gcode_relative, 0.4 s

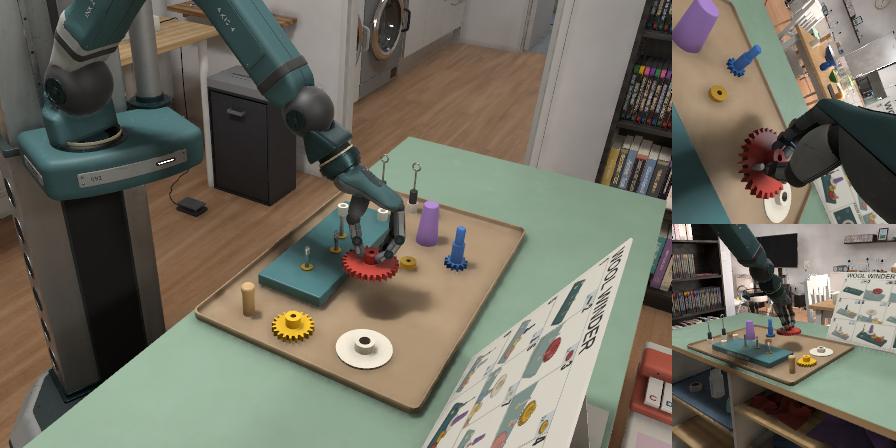R 587 246 99, 18 -18 -97, 74 68 1, 15, tips 15 27 125, 21 57 126, 4 57 126. Camera 1184 -315 640, -67 54 -52, 61 79 4

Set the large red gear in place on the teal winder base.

G91 G1 X-72.5 Y-34.9 Z14.2 A-0.4 B0.3 C-0.2 S0.0
